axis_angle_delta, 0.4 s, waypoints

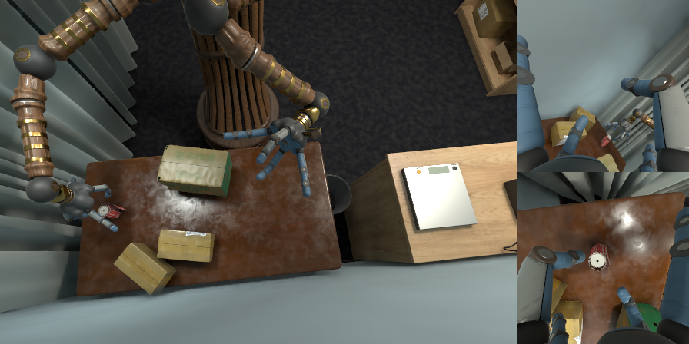R 741 -598 160, 0 1 -100, -63 77 1, 93, tips 0 -57 178, 145 0 159, 0 56 179, -139 0 164. L 761 76 519, 71 -70 9, -12 1 99, 95, tips 0 58 179, 147 0 157, 0 -57 179, -145 0 158. Camera 995 40 1267, -28 3 -96, 10 99 0

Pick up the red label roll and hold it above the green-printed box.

right position: 0.8 -0.8 -3.5; rotation: -0.60 -0.78 -0.19 0.5; gripper: 9.6; thumb: 0.0 -0.1 0.0; index: 0.2 0.0 -0.1; middle: 0.0 0.2 0.0; ring: -0.7 0.0 -0.5
left position: 2.2 0.8 2.5; rotation: -0.94 -0.05 0.33 6.8; gripper: 9.6; thumb: 0.0 0.0 0.0; index: 0.0 0.0 0.0; middle: 0.0 -0.1 0.0; ring: -0.1 0.0 -0.1
